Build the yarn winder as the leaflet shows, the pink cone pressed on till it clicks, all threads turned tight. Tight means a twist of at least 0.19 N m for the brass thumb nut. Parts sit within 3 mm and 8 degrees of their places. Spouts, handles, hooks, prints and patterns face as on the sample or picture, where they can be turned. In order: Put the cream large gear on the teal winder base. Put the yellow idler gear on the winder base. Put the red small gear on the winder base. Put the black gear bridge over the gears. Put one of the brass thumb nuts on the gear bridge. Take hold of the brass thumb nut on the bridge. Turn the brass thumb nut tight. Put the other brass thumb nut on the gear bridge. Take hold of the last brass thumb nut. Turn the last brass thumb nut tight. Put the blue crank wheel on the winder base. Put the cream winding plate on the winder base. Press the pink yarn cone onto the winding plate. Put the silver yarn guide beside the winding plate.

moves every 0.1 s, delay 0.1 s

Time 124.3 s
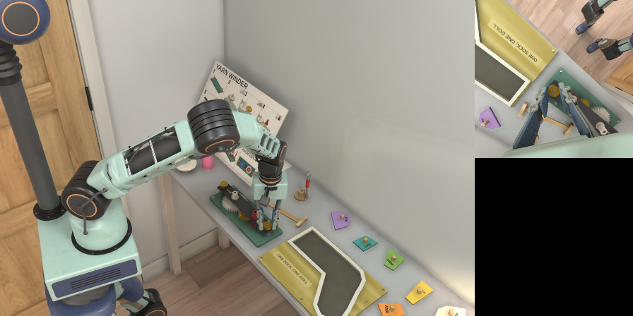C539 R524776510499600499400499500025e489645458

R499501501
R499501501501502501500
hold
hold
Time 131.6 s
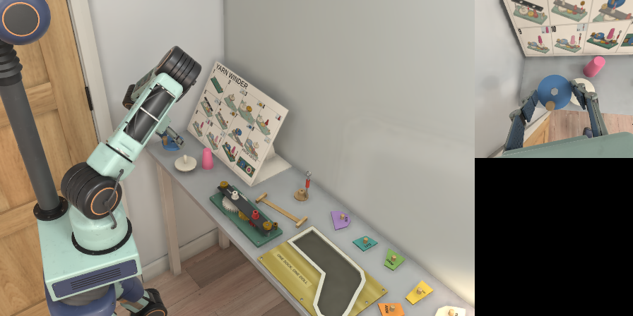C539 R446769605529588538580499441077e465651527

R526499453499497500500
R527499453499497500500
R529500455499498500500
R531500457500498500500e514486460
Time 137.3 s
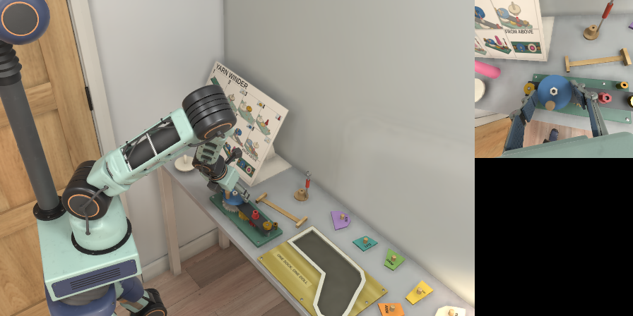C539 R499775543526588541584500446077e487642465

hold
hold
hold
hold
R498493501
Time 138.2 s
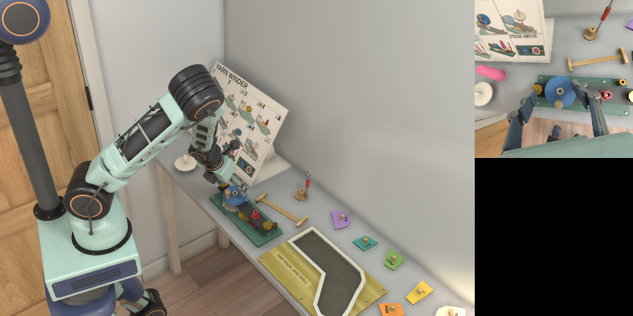C539 R496769547526590535580500440078e480634472

R469494538492514507460e479496547
R468501536492515508500e497511538
R467502536493515509500
R467503536493515509500
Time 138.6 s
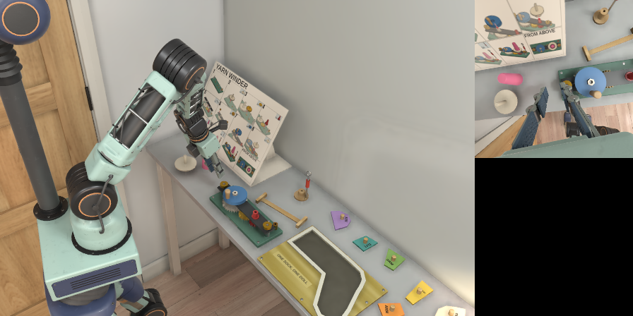C539 R483767564523596518566499424032e471630494

R467503536494515509500
R466502536494515510500
R467502536495515510500
R470503535496514510500
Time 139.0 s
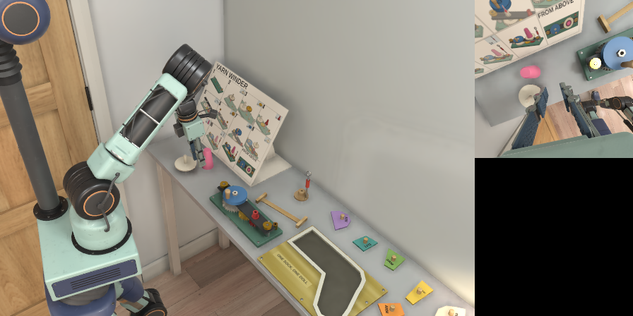C539 R469768581512599504546498411032e473641509

R472505532497513509500
R479506524498509506500
R487506515499505504500
R495504507501503502500
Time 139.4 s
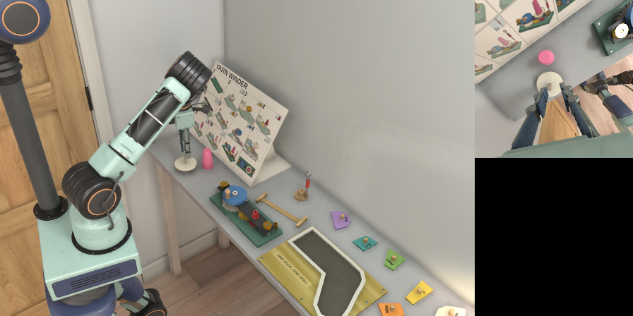C539 R459770593502600498531498405032e472652521

hold
hold
hold
R501505501
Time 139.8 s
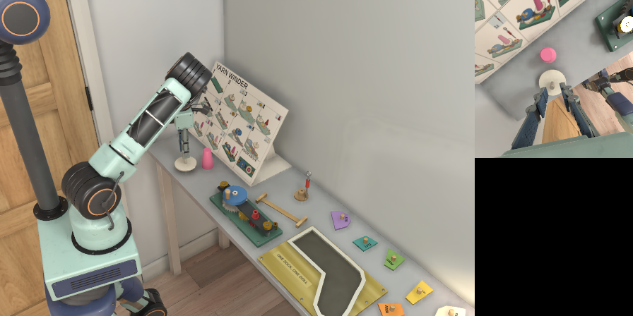C539 R458771594500600499530499404032e472653522

R500511502
R500518502
R500522502
R500519501
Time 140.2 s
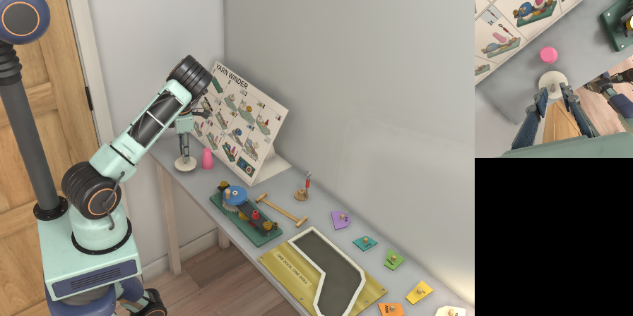C539 R458777595500600499530499405032e473656524

R500513501
R501506500
hold
hold
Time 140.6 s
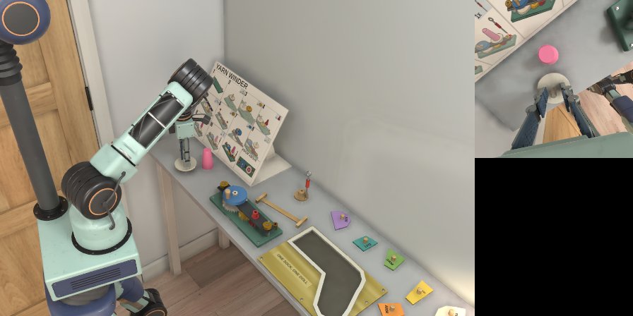C539 R458781595500600499530499405032e473659526

hold
R500500500499500500468
hold
hold
hold
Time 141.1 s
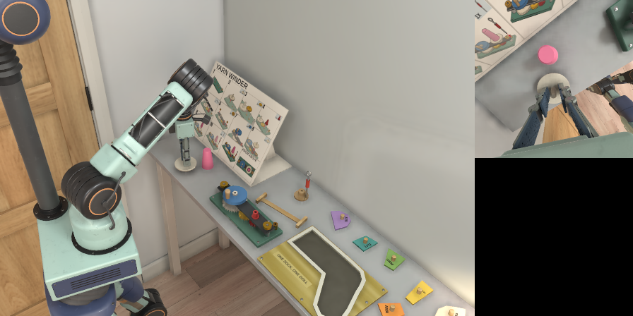C539 R458781595500600498530498405018e473660526

hold
hold
hold
hold
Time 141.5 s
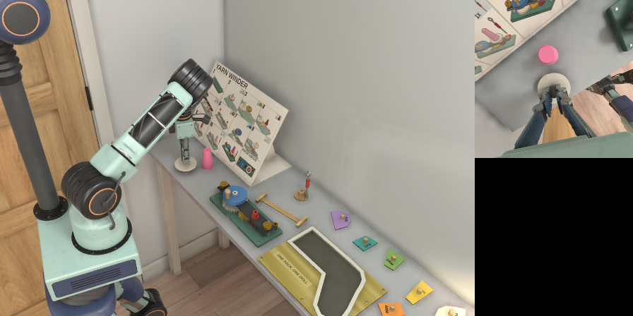C539 R458781595500600498530498405010e473660526

hold
hold
R500492500
R500482500
R502468499
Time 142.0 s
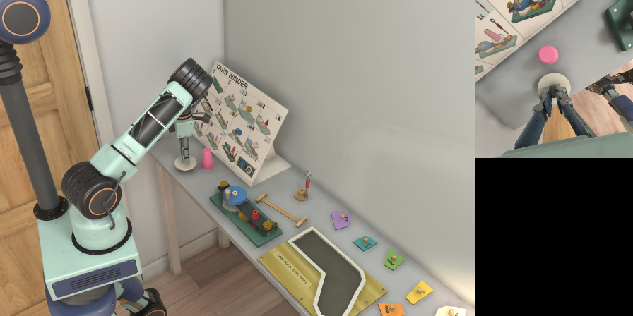C539 R458779595500600499530498405010e473659526

R505457496500499500500
R515455490500497500500
R526462482500496500500
R535478475499495500500
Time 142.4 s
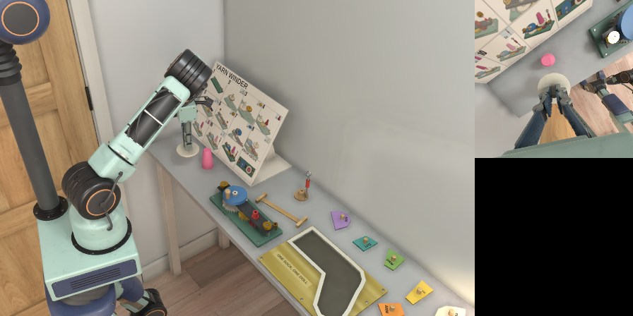C539 R463761592501600499532499405010e473649518

R542491470499494500500
R543499467499494500500
R543502466500493500500e519500467
R541503465500493500500
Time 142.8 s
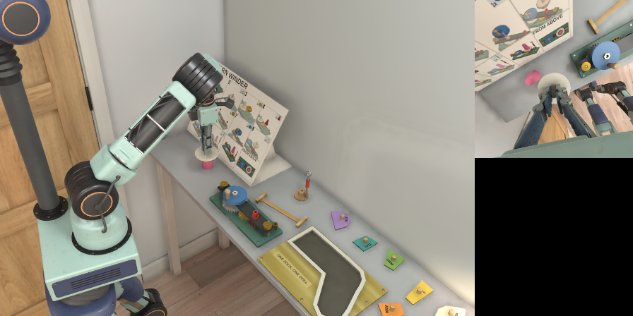C539 R480757578500600499541499409010e479644504

R540503463499493500500
R538502461499493500500
R535502459499493500500
R532502456500494500500
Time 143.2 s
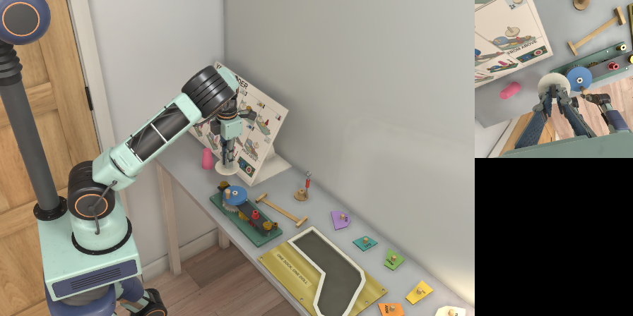C539 R497759561500600499550499414010e486644489

R529502453500493500500
R526502453499493500500
R524502452499493499500
R522503453499494500500
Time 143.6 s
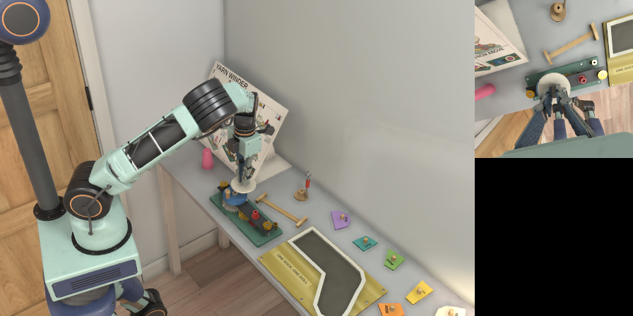C539 R509759540499600499559499419010e487642472

R520504455499494500500
R515506469499496500500
R509506483499498500500
R504504493
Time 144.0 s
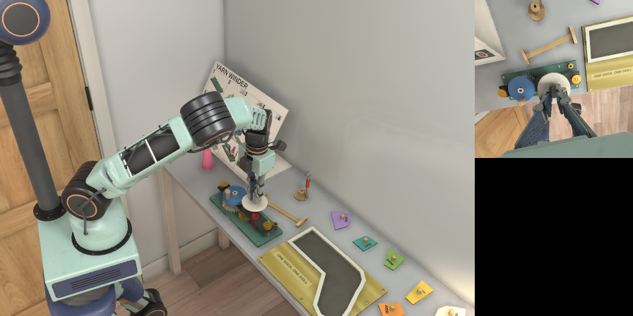C539 R516761524499600498565499424010e487642459

hold
hold
R500500500
R500500499501500500500
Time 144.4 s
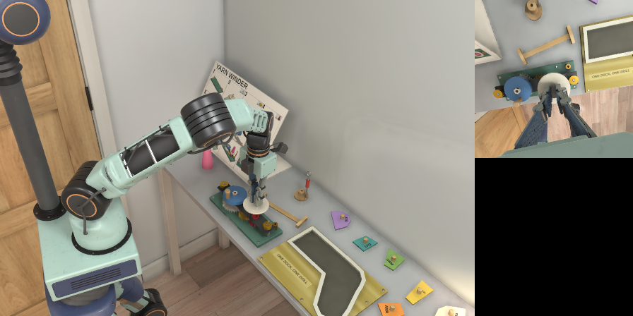C539 R517762523499600498565499424010e487642459

R499502497504500499500
R498504496506500498500
R498505496506500498500e498500484
R499505498505500499500
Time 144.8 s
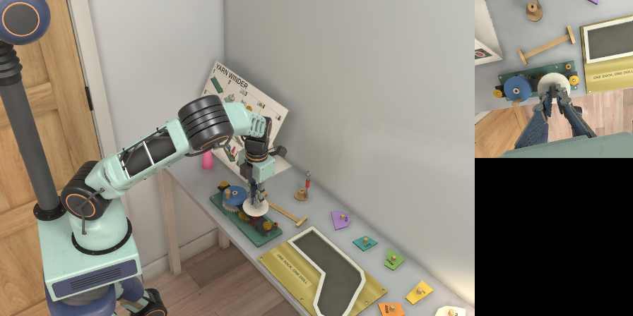C539 R516763521501600504566502424010e486641455

R500505500
R500503502
R501501503
R501501503500498500500
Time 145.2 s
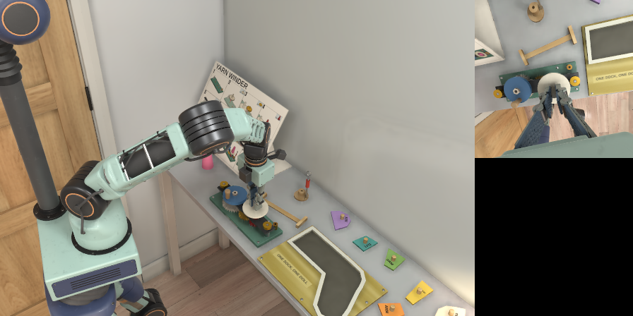C539 R516765522502600507566504425010e486642452

R501501502500493499500
R500501502500487498500
R500500502500479498500
R500500501500472498500
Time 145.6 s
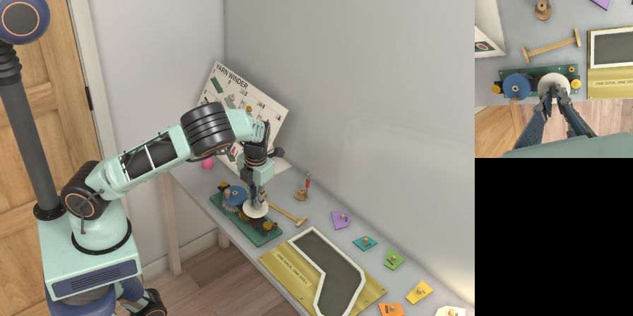C539 R516765522502600506576502435010e487643452

R501500501500469497500
R500501501500469497500
R500501501500469497500
R500501501500469497500
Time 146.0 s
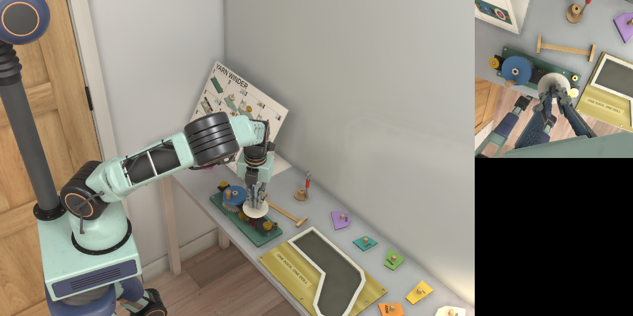C539 R516765522502600506597499476010e489647449

R500500501500470498500
R501500501500473498500
R501500501500480498500
R500500501500488499500
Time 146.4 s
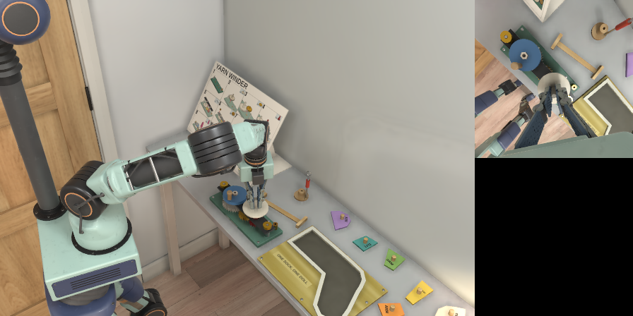C539 R516765522502600507598497518010e490650446

R501501501499495500500
R501501502498500500500
R501501502496502501500
R501501502494503502500
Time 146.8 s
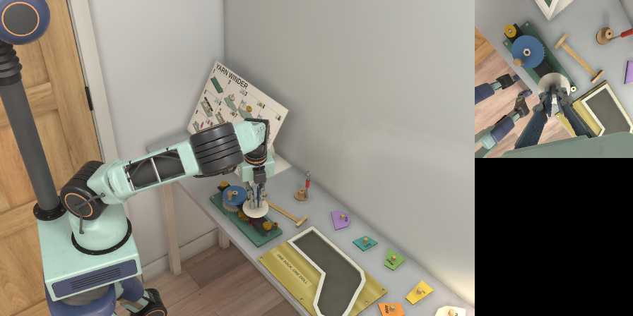C539 R516766523502600504597498525010e491651447

R501501501496504501500
R500502500499504500500
R500503499500503500500
R500504499
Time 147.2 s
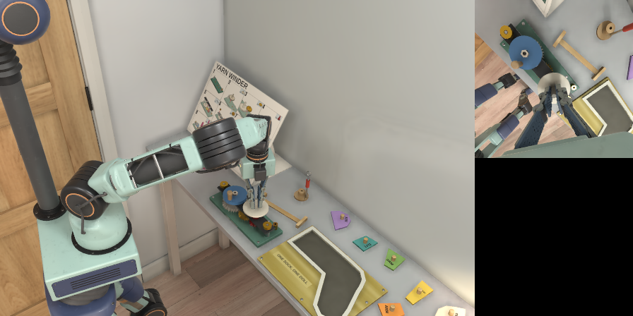C539 R516766523500600499598500520010e492651452

hold
R500502500
hold
hold
R500501500500506500500
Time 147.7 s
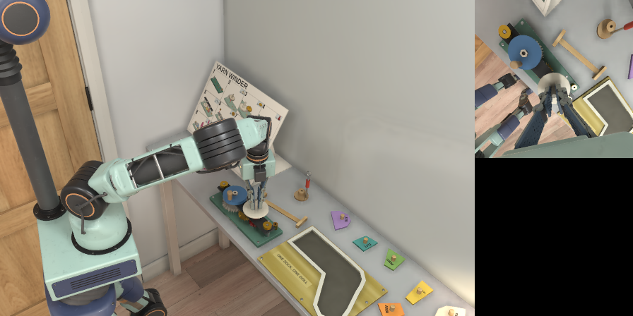C539 R516767523500600499598500520010e493652452

R500501500500513500500
R500501500500524500500e498496503
R500501500500533500500
R500501500500538500500
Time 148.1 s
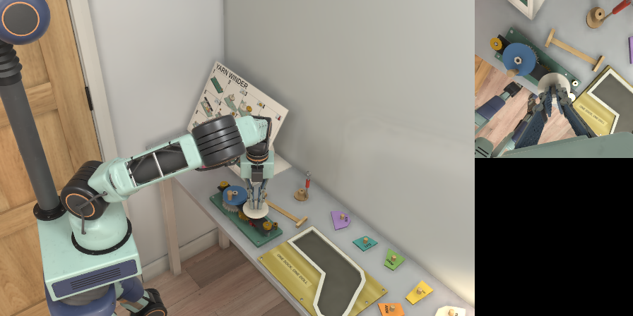C539 R516767523500600499600500492010e492651453

R500501500500541500500
R500501500500541500500
R500501500500540500500
R501501500500535500500
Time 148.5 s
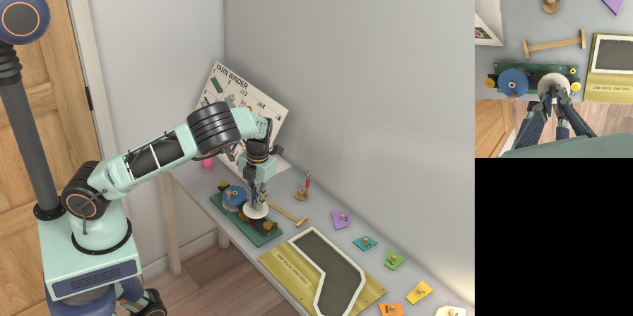C539 R516767523499600499577499436010e490646457

R501501500500530500500
R501504500500518500500
R500508500500506500500
R500511500500499500500e505507500
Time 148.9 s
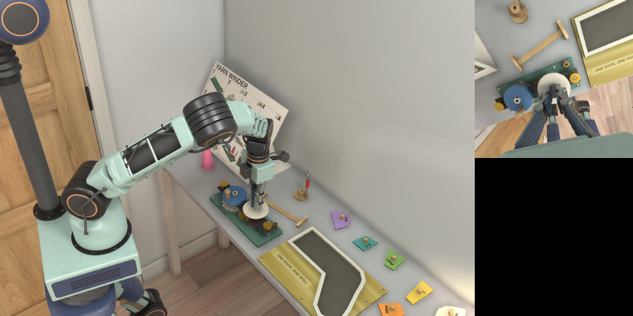C539 R516767523499600499549499413010e488643461

R500511500500497500500e506508499
R500508500
hold
hold
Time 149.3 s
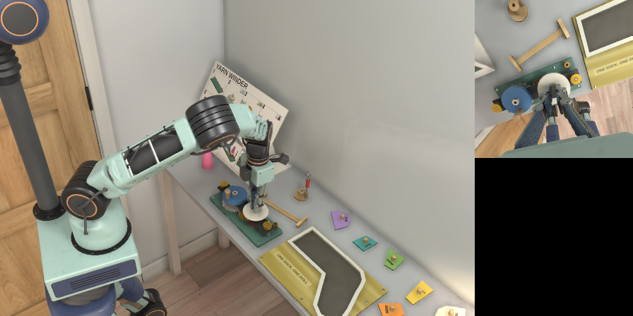C539 R516769523499600498551499414010e489645461

R500503500
R500501500500499500519
R500500500
hold
R500500500500499500500
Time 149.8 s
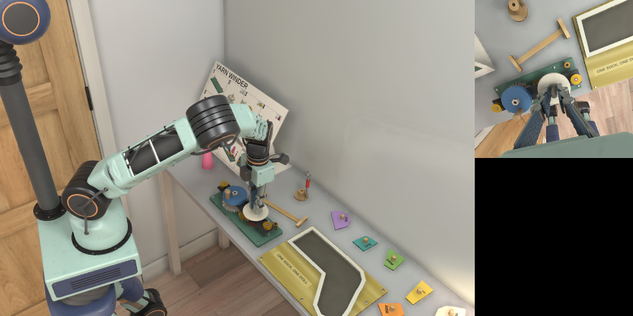C539 R516769523499600498551499414023e489645461

hold
hold
hold
R500492500
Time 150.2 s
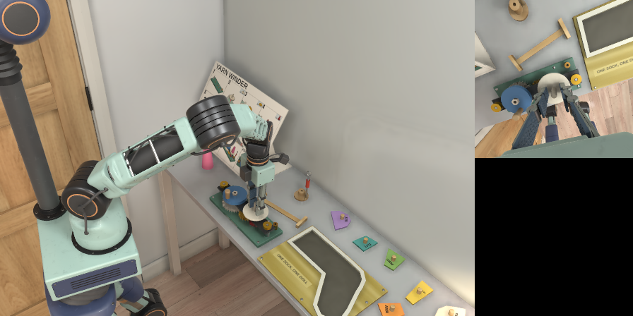C539 R516769523499600498552499414029e489645461

R500483500
R498471503500500499500
R494463510501499498528
R486469524503499496500
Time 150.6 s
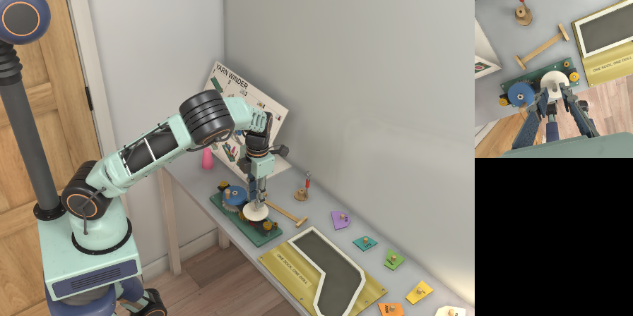C539 R516760524501600499552499414029e486641459

R478483536504498494500
R474496544505497493500
R473504545505498492500
R474508544505498492500e493496534
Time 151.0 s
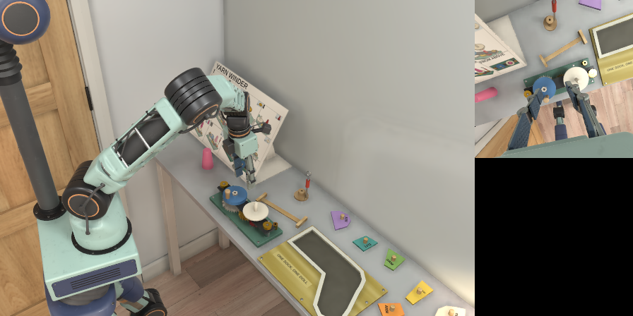C539 R507754540510599505554499416057e479633466

R474508545506498493500
R473508545506498493500
R473507545506497492500
R473508546506497492500
